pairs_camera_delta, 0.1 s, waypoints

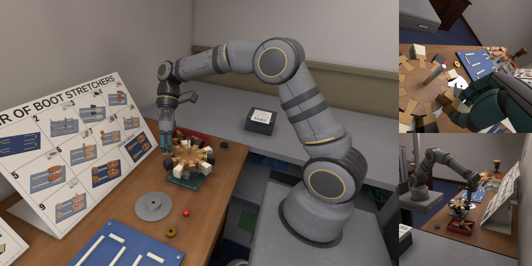R -95 41 636, -8 85 53, -7 52 -85, 13, tips 13 26 104, 20 51 105, 5 52 105. Base. Camera 486, 6 -85 -53

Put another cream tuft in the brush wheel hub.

position x=+0 y=+3 z=+2 grip=-13 thumb thumb_x=+2 thumb_y=+17 thumb_z=-6 index index_x=-1 index_y=-6 index_z=-2 middle middle_x=-1 middle_y=-9 middle_z=-4 | base forward=+1 left=+0 turn_left=+0.0
